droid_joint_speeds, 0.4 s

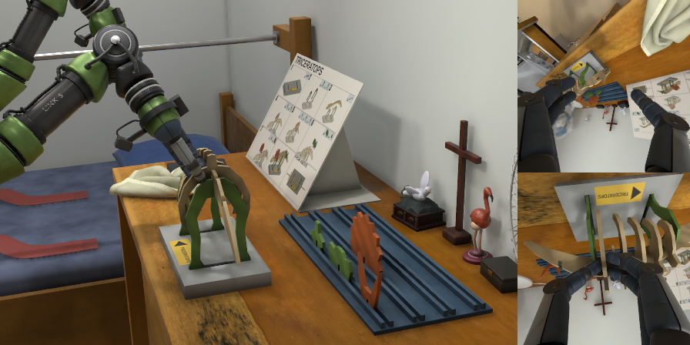R joints -24 15 105 -45 -105 -75, 604 -86 195, 48 9 -87, -4 100 8, 5, tips 0 -11 143, 12 11 146, -12 11 145. L joints 20 16 127 7 -105 -136, 538 295 299, 23 -46 -86, 68 71 -20, 79, tips 0 49 146, 12 -48 147, -12 -48 147. Torso joints 795. Base. Camera 393 -1270 593, 25 92 -32, 96 -27 -4

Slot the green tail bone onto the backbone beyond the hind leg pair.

[0.00, 0.09, 0.14, -0.03, -0.13, -0.19, 0.94, 0.000, -0.005, 0.001, 0.000, 0.007, 0.000, 0.000, 0.006, 0.000, 0.00, 0.00, 0.00, 0.00, 0.00, 0.00, 0.37, 0.000, 0.000, 0.000, 0.000, 0.000, 0.000, 0.000, 0.000, 0.000, 0.000, 0.000, 0.000, 0.000]
